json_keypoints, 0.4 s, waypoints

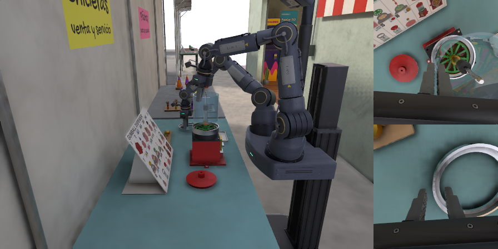R 491 -461 45, 0 0 -100, -27 -96 0, 29. L 423 -26 342, 17 -13 -98, -58 -81 1, 4. Base. Camera 484 1148 641, 0 -94 -34, -100 1 -2
{"right": {"points": [491.1, -460.7, 165.1, 497.6, -437.9, 45.0, 484.5, -484.7, 45.3]}, "left": {"points": [403.4, -10.0, 459.5, 416.5, -35.6, 342.5, 430.4, -16.2, 342.2]}, "base": [0.0, 0.0, 0.000]}

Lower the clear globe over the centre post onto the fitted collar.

{"right": {"points": [491.1, -460.6, 165.3, 497.6, -437.8, 45.2, 484.5, -484.6, 45.4]}, "left": {"points": [404.0, -8.9, 431.1, 418.0, -33.4, 314.0, 429.6, -17.1, 313.7]}}
